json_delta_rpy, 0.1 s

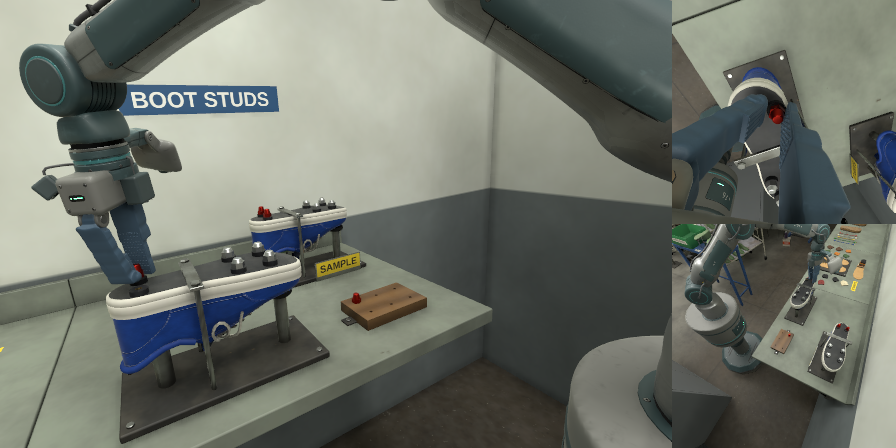R 628 338 190, 10 -10 -99, 70 -70 14, 21. Camera 88 420 353, 74 -63 -25, -66 -75 -7

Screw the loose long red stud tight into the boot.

{"arm": {"position": {"x": 0.8, "y": 1.0, "z": 2.9}, "rotation": {"roll": 0.0, "pitch": 0.0, "yaw": 8.7}}}
